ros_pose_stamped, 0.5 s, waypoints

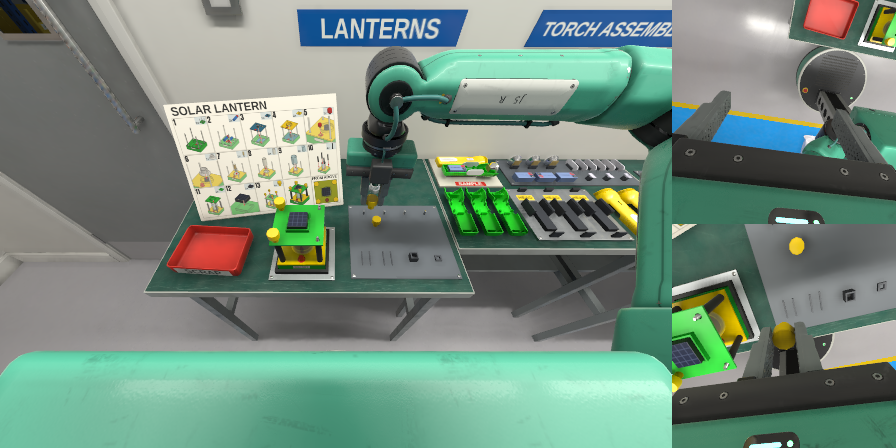R 451 -73 186, 0 0 -100, -7 -100 0, 23. L 307 468 565, 0 0 -100, 0 -100 0, 110. Base. Head 0 52. Camera 128 2 514, 62 0 -79, 0 -100 0
right_pose: {position: {x: 0.4513, y: -0.0726, z: 0.1856}, orientation: {x: -0.999, y: 0.036, z: 0.001, w: 0.000}}
right_gripper: {position: 0.0232}
left_pose: {position: {x: 0.3065, y: 0.4675, z: 0.5652}, orientation: {x: 1.000, y: 0.000, z: -0.001, w: 0.001}}
left_gripper: {position: 0.1100}
base: {forward: 0.0000, left: 0.0000, turn_left: 0.000}
head: {pan: 0.001, tilt: 0.906}

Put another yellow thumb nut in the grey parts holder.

right_pose: {position: {x: 0.4716, y: -0.1106, z: 0.0980}, orientation: {x: -0.856, y: 0.516, z: 0.001, w: -0.001}}
right_gripper: {position: 0.0001}
left_pose: {position: {x: 0.3066, y: 0.4664, z: 0.5656}, orientation: {x: 1.000, y: 0.000, z: 0.000, w: 0.000}}
base: {forward: -0.0001, left: 0.0001, turn_left: 0.000}
